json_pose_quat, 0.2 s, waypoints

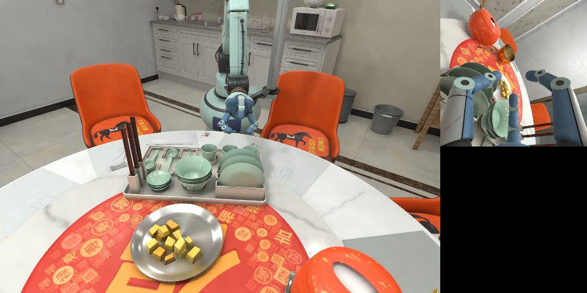R 527 89 248, 99 11 -12, 16 -85 50, 49, tips 0 -33 146, 28 16 146, -28 16 146. Base. Camera 1149 114 569, -84 -11 -54, -14 99 2
{"arm": {"position": [0.527, 0.089, 0.248], "rotation": [0.138, 0.710, 0.237, 0.648], "gripper": 0.049, "thumb": [0.000, -0.033, 0.146], "index": [0.028, 0.016, 0.146], "middle": [-0.028, 0.016, 0.146]}, "base": [0.000, 0.000, 0.000]}

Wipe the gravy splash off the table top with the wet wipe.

{"arm": {"rotation": [0.138, 0.710, 0.238, 0.648], "index": [0.029, 0.016, 0.146]}, "base": [-0.005, -0.028, 0.036]}
